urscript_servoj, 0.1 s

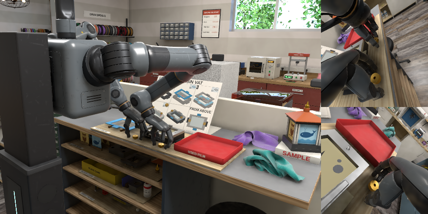R joints 85 44 -104 108 -109 94 -18, 402 -139 25, -2 0 -100, 22 -98 -1, 47, tips 17 14 123, 27 80 124, 6 76 124, -13 42 63. L joints 106 46 -140 114 -57 -9 156, 399 20 25, 0 0 -100, -38 93 0, 47, tips 17 -14 123, 27 -80 124, 6 -76 124, -13 -41 63. Torso joints 710. Base. Camera -473 -838 473, 75 61 -24, 63 -77 2
servoj([1.4809, 0.7637, -1.8237, 1.8871, -1.8958, 1.6330, -0.3064]) # right
rq_move(129) # right
set_thumb([0.017, 0.014, 0.123]) # right
set_index([0.027, 0.080, 0.124]) # right
set_middle([0.006, 0.076, 0.124]) # right
set_ring([-0.013, 0.042, 0.063]) # right
servoj([1.8443, 0.7973, -2.4448, 1.9823, -0.9938, -0.1547, 2.7193]) # left
rq_move(129) # left
set_thumb([0.017, -0.014, 0.123]) # left
set_index([0.027, -0.080, 0.124]) # left
set_middle([0.006, -0.076, 0.124]) # left
set_ring([-0.013, -0.041, 0.063]) # left
set_torso([0.710])
set_base([0.000, 0.000, 0.0000])

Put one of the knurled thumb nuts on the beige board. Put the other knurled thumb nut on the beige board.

servoj([1.4800, 0.7645, -1.8242, 1.8856, -1.8960, 1.6314, -0.3083]) # right
rq_move(132) # right
set_thumb([0.017, 0.017, 0.123]) # right
set_index([0.027, 0.083, 0.124]) # right
set_ring([-0.013, 0.041, 0.067]) # right
servoj([1.8438, 0.7965, -2.4440, 1.9811, -0.9933, -0.1537, 2.7194]) # left
rq_move(137) # left
set_thumb([0.017, -0.017, 0.123]) # left
set_index([0.027, -0.078, 0.124]) # left
set_ring([-0.013, -0.040, 0.067]) # left
set_base([0.000, 0.000, 0.0001])
